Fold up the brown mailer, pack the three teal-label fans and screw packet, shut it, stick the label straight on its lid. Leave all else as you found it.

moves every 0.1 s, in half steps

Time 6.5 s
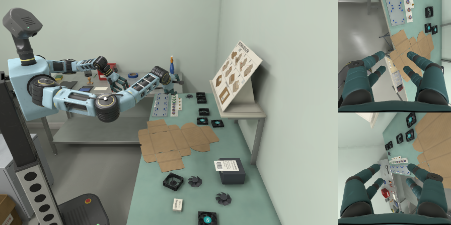C530 R503629546530559575478581446061t519460631i519537632m481537632r481463632e435610449 L419652599552584514585452476049t519535631i519470631m481470631r481530631e324623623

R497504499i500512499m500512499r500488499 L511406641478448445500t500513500
R497504499 L513406640475450444500i500487500m500487500r500513500
L513408635473454444500
R497502499t500499500 L510420618477460451500
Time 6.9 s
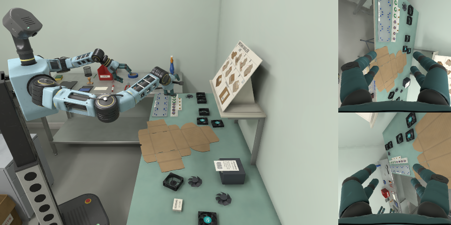C530 R503630546530559575478581446075t519455631i519546631m481546631r481454631e435611449 L422637622570568521568427506075t519546631i519455631m481455631r481545631e312620626

R496502498500502500500 L507436594481470460500
L504460557491480475500
L500480529
L498492508499496496500
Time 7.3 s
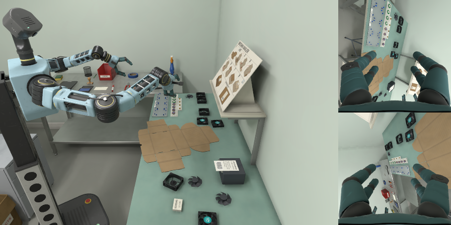C530 R503630546531559575478581446076t519454631i519546631m481546631r481454631e434611449 L423630632577559525556419518076t519546631i519454631m481454631r481546631e308620627

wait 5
R499498498 L498498497
hold
hold
L496500498
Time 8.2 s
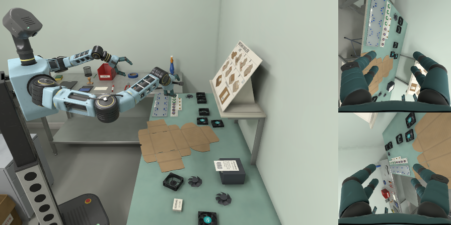C530 R503630546531559575478581446076t519454631i519546631m481546631r481454631e434611449 L423630632577559525556419518076t519546631i519454631m481454631r481546631e307620627

hold
hold
hold
Le507520493
L499498498e517546482
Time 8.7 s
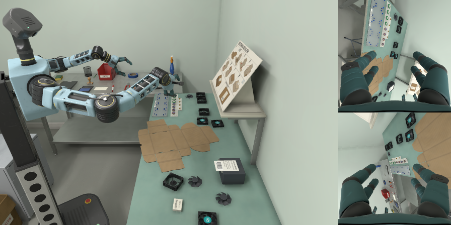C530 R503630546531559575478581446076t519454631i519546631m481546631r481454631e434611449 L423630632577559525556419518076t519546631i519454631m481454631r481546631e307620627

Le528570470
L499498498e536584457
Le543590445
Le549590436
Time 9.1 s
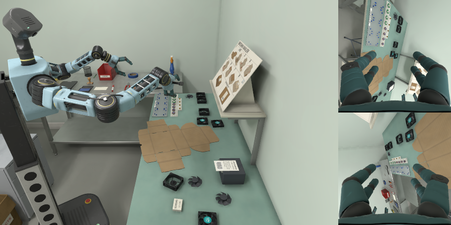C530 R503630546531559575478581446076t519454631i519546631m481546631r481454631e434611449 L423630632577559524556419518076t519546631i519454631m481454631r481546631e312632621

Le555586428
L496500501e551570433
Le536544452
L497500499
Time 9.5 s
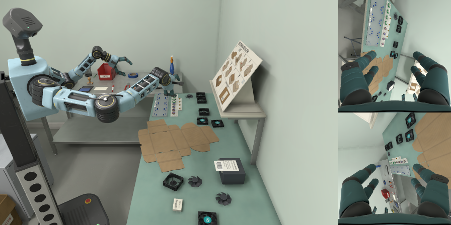C530 R503630545531559575478581446076t519454631i519546631m481546631r481454631e434611449 L423630632577559524556419518076t519546631i519454631m481454631r481546631e320644611

L497500499
hold
hold
R497500499 L497500499
R497506499e501508504 L497506499e502506499
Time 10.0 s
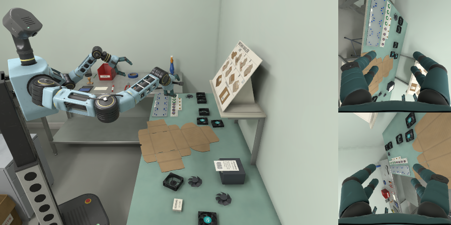C530 R503630546531559575478581446076t519454631i519546631m481546631r481454631e434611449 L423630632577559525556419518076t519546631i519454631m481454631r481546631e321645610

R497516499e501518504 L497516499e502516499
R497528499e501530504 L497528499e503530501
R497540499e501542504 L497540499e503542501
R497550499e501552504 L497552499e502552499
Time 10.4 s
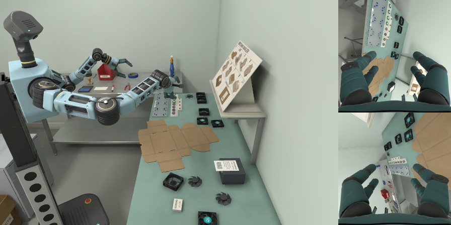C530 R503634546531559575478581446076t519454631i519546631m481546631r481454631e434615449 L423634632577559525556419518076t519546631i519454631m481454631r481546631e321649610

R497560499e501558504 L497562499e499556498
R497562499e501560504 L499562498e499558498
R497562499e501560504 L497562499e499558498
R496556498e501558504 L497558499e500556500
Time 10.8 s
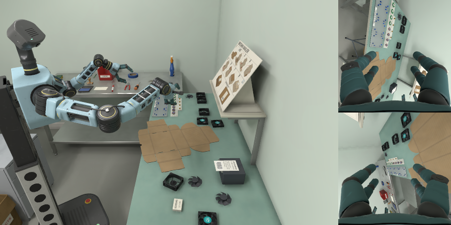C530 R503645546531559575478581446076t519454631i519546631m481546631r481454631e434624449 L423644632577559525556419518076t519546631i519454631m481454631r481546631e320658609

R496554498e501556504 L497556499e500556500
R497550499e501554504 L497552499e503554501
R497552499e502554506 L497552499e503554501
R497554499e502556506 L497554499e502556499
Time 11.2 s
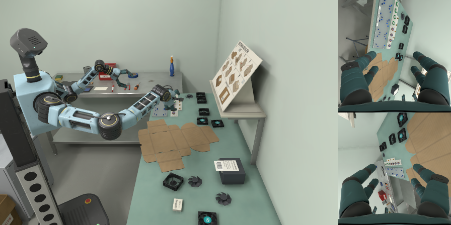C530 R503654545531559575478581446076t519454631i519546631m481546631r481454631e434633449 L423653632577559525556419518076t519546631i519454631m481454631r481546631e320667610

R497554499e501556504 L497554499e502554499
R497552499e501554504 L497552499e502554499
R497552499e501554504 L497552499e502554499
R497552499e501554504 L497552499e503552501
